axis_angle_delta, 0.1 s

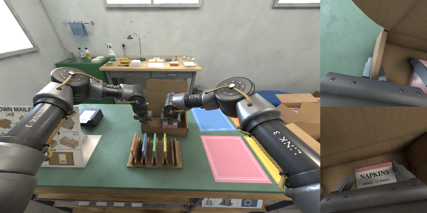R 669 -6 20, 53 0 -85, 0 -100 0, 99. L 642 164 23, 36 1 -93, 1 -100 -1, 9. Base. Head 6 38. Camera 135 9 561, 78 8 -62, 10 -99 0

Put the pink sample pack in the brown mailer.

right position: 0.1 0.0 0.0; rotation: -0.51 -0.86 -0.07 0.1; gripper: 11.0
left position: 0.1 0.1 -0.4; rotation: 0.29 -0.95 0.06 1.5; gripper: 0.0
